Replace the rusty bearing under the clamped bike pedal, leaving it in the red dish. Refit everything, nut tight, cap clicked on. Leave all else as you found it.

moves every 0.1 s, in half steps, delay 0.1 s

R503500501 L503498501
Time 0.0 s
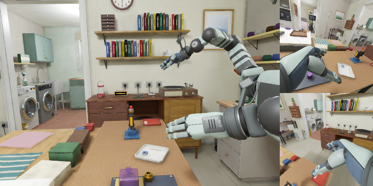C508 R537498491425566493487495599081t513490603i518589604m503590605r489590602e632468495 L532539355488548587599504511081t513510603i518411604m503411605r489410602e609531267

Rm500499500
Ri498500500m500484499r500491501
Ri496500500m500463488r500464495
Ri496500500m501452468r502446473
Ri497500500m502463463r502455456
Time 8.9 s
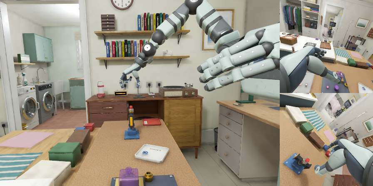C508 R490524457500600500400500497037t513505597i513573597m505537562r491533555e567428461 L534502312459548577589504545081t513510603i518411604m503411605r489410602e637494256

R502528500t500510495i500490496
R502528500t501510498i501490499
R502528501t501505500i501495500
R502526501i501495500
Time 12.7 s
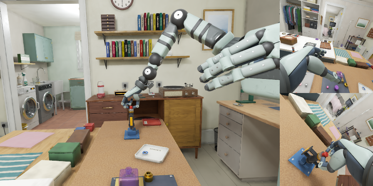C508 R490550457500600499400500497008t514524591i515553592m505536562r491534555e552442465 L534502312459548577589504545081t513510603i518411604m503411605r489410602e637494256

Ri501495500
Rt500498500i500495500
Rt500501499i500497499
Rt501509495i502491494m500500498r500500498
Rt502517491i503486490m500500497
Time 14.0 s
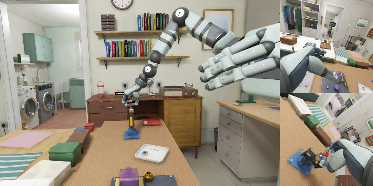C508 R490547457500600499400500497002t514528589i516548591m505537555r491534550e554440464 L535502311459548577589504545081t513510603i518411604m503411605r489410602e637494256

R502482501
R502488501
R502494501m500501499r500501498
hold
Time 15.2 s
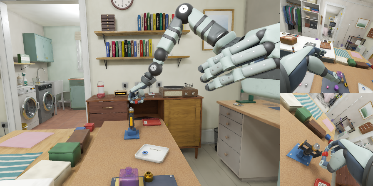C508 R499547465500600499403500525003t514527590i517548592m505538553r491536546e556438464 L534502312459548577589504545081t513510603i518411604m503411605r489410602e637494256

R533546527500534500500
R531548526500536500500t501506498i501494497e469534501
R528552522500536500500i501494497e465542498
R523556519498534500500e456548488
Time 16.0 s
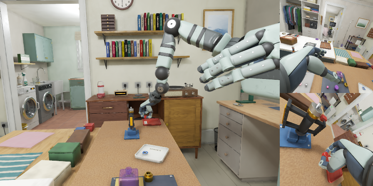C508 R510571474500600499430501571004t515526591i515548591m505538553r491536546e540457460 L534502312459548577589504545081t513510603i518411604m503411605r489410602e637494256

R507560504500532500500
R503546503500524500500
R502534501500512500500
R502524500
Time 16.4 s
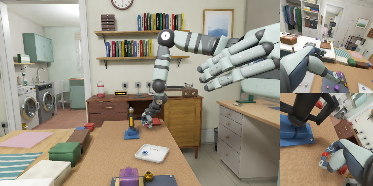C508 R511584475501600499446501584004t515526590i516548591m505538553r491536546e534469457 L534502311459548577589504545081t513510603i518411604m503411605r489410602e637494256

R502514500
R502508500498500500500
hold
hold
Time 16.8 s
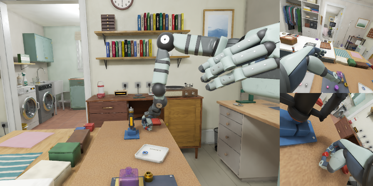C508 R511585475500600499446500584004t515527590i516548590m505538553r491536546e534470457 L535502311459548577589504545081t513510603i518411604m503411605r489410602e637494256

Rt501504499i501496499
Rt500501500i500499500
Rt500499500i500501500
hold
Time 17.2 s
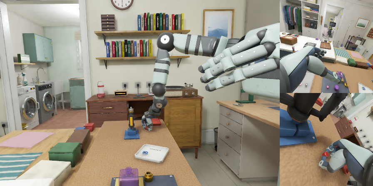C508 R511585475500600499446500584004t515526589i516549590m505538553r491536546e534470457 L535502311459548577589504545081t513510603i518411604m503411605r489410602e637494256

Rt500498500i500501500
R502504500500500500500i500502501
Rt500496501i499504501
Rt499492502i498510502m500499503r500499503
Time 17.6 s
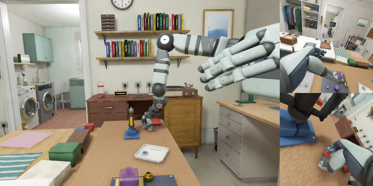C508 R511585475500600500447500585006t514525589i516550589m505538553r491536546e534470456 L534502311459548577589504545081t513510603i518411604m503411605r489410602e637494256

R502504501t499491502i498512502m500499506r500498505
Rt499491502i498512502m500499506r500498506
Rt500493502i498509502m500500505r500499505
Rt500497502i499504502m500500505r500499505
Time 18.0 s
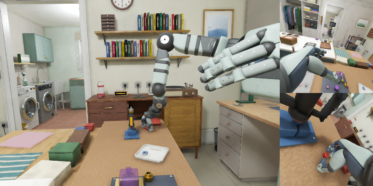C508 R511585475499600500447500585018t513518589i514560590m505536559r491534552e534470456 L534502311459548577589504545081t513510603i518411604m503411605r489410602e637494256

R502502501t500498501i500501501m500500503r500500503
R502492501t500502500i500497500m500500501r500500501
R502474501500502500500t501504499i501495499m500500497r500500497
R502448501500514500500t501505499i501494499r500500497
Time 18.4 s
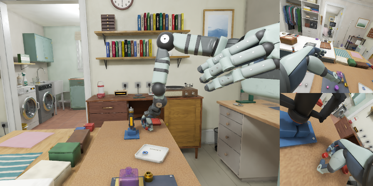C508 R510583475500600499447500585016t514518590i514558590m505536561r491534554e535468456 L534502312459548577589504545081t513510603i518411604m503411605r489410602e637494256

R499430496500526500500t501505499i501495499
R491424490500532500500t500499501i499502501m500500503r500500503
R487426487500536500500t500499501i499504502r500500503
R479428482500538498500
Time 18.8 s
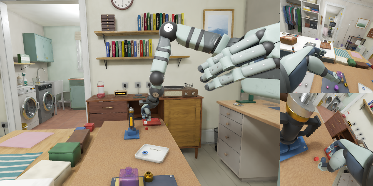C508 R509567473499600499468500595013t514521590i514557591m505536562r491534555e538456454 L534502311459548577589504545081t513510603i518411604m503411605r489410602e637494256

R474432477500538498500
R469436472500536500500
R466438471500536500500
R466442469500536500500
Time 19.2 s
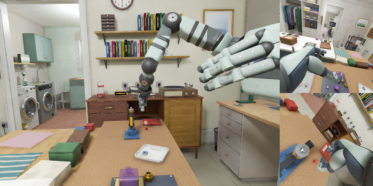C508 R502553467500600500496500600014t514521590i514559592m505536563r491534555e539449447 L534502311459548577589504545081t513510603i518411604m503411605r489410602e637494256

R463446466500536500500
R461454464500536500500
R461462466500534498500
R469476472498524499500
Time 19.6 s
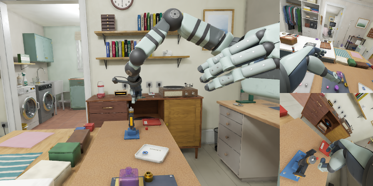C508 R492541458500600499526500597014t514520590i514559592m505536563r491534555e537451436 L534502311459548577589504545081t513510603i518411604m503411605r489410602e637494256

R481492482498514500500
R494500493500508500500
hold
hold
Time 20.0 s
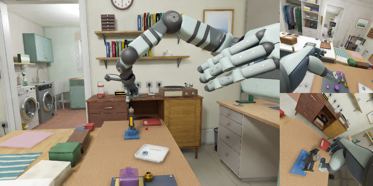C508 R490541456500600499531501595014t514520590i514559592m505536563r491534555e535454432 L534502311459548577589504545081t513510603i518411604m503411605r489410602e637494256

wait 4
R503500503
hold
hold
hold
Rt500499501i500501501
Rt500495507i500507508m499501509
Rt501486513i502519513m499511528
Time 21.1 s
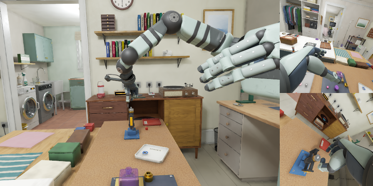C508 R490541456500600499530501595015t514520591i514559592m505536563r491534555e535454432 L534502311459548577589504545081t513510603i518411604m503411605r489410602e637494256

Rt501478513i505526511m499537540
Rt500477507i504520505m501549533
Rt499482501i504509501m501544516
Rt498490499i502502500m501520502
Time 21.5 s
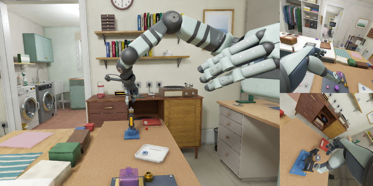C508 R490541456500600499530501595076t515495604i518587605m505580606r491534555e535454432 L534502311459548577589504545081t513510603i518411604m503411605r489410602e637494256

Ri502503499m500509499
Rt499498499
hold
hold
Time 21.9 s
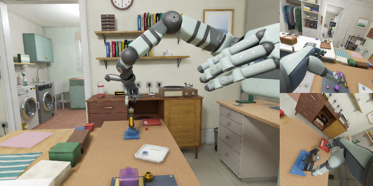C508 R490541456500600499530501595081t513490603i520587605m505589605r491534555e535454432 L534502311459548577589504545081t513510603i518411604m503411605r489410602e637494256

hold
hold
hold
R502500501500522500500t500509501i500497500m500497500
R503502503500550500500t500512501i500494500m500494500e482546467
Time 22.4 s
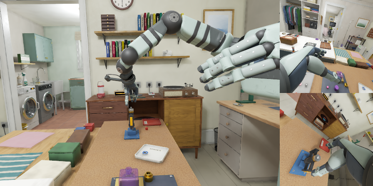C508 R490541456500600499537501593081t513491603i520586605m505589605r491534555e534456431 L534502311459548577589504545081t513510603i518411604m503411605r489410602e637494256

R501504504500572500500t499514501i500491500m500490500e481568453
R501502504500584500500t499512500i500492499m500489500
R502502500498590500500t500512500i500492499m500489500e480600478
R501504496496590501500t500506500i500491500m500489500
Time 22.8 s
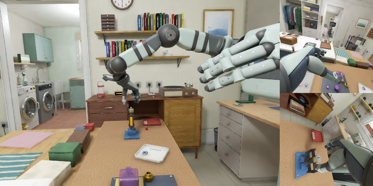C508 R490542457500600500584501555056t512507604i520576605m505577605r491534555e530473423 L534502311459548577589503545081t513510603i518411604m503411605r489410602e637495256

R504502499498592500500t500505500i500490500m500489500e491548539
R507502503498592500500t500504500i500494500m500495500e493518559
R507502504498592500500i500495500m500495500e498506568
R505504503500594500500t500503500i500499500m500499500e503498573
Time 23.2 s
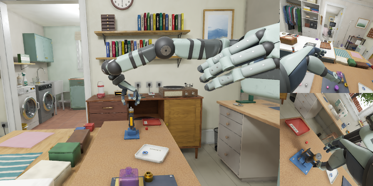C508 R490543457500600499598500480041t513513604i520566605m505567605r491534555e529479434 L534502311459548577589504545081t513510603i518411604m503411605r489410602e637494256

R502502501500594500500t500500501i500499500e506498568
R502502501498590500500t500501500i500499500m500499500
R504502501498576500500t500505500i500496500m500497500r500500499e504512544
R504502501500558498500t500502500i500499500m500499500r501500500e506504534
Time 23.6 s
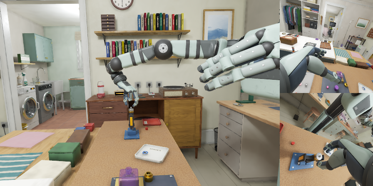C508 R490544457500600499572500430038t513515604i520565605m505565605r491534555e530480447 L534502312459548577589504545081t513510603i518411604m503411605r489410602e637494256

R504500501500532500500t500499500r500500501
R504500501500510500500r500500501
hold
R502498500500500500500
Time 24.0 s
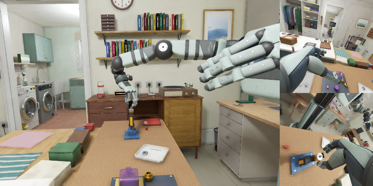C508 R490544457500600499561499421038t512514604i520564605m505565605r492534556e531479449 L534502312459548577589504545081t513510603i518411604m503411605r489410602e637495256

hold
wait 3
R504500499
R506498499
hold
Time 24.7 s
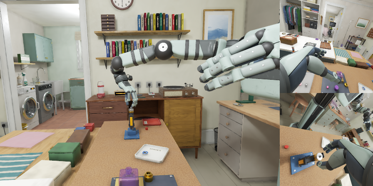C508 R490544457500600499561499421039t512514604i520565605m505565605r492534556e531479449 L534502312459548577589504545081t513510603i518411604m503411605r489410602e637495256

hold
hold
R503504497
R505510495
R505516497
